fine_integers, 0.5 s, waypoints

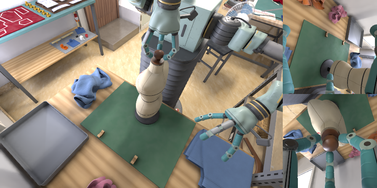R 388 72 459, 0 0 -100, 91 42 0, 41, tips 0 -29 146, 25 14 146, -25 14 146. L 487 355 308, 66 -40 -64, 54 -34 77, 142, tips 0 88 143, 76 -43 144, -76 -43 144. Base. Camera 758 234 767, -50 -29 -82, -57 82 6
38837,7196,45904,-16882,-26491,-44,4143,0,-2879,14630,2461,1427,14644,-2508,1438,14628,48658,35509,30763,20247,11296,5409,14210,0,8755,14337,7572,-4328,14393,-7586,-4345,14366,0,0,0

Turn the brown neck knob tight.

38851,7158,45876,-17114,-26336,3,2926,0,-2235,14629,1858,1108,14648,-1903,1118,14630,48665,35516,30758,20246,11296,5409,14210,0,8799,14413,7645,-4379,14354,-7598,-4341,14358,4,0,-1
